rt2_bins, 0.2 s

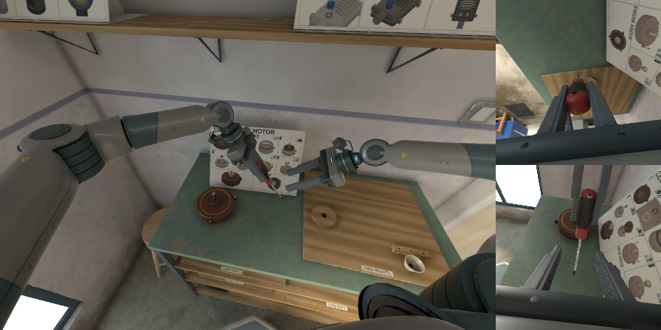R 496 -291 1095, 37 69 -62, 88 -47 0, 60. L 544 -210 1101, -26 -48 -84, 87 -49 0, 33. Base. Camera 133 -27 1590, 68 -21 -70, -29 -96 0

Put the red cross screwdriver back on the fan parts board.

0 133 138 118 128 128 127 135 123 120 117 128 128 128 210 128 128 128
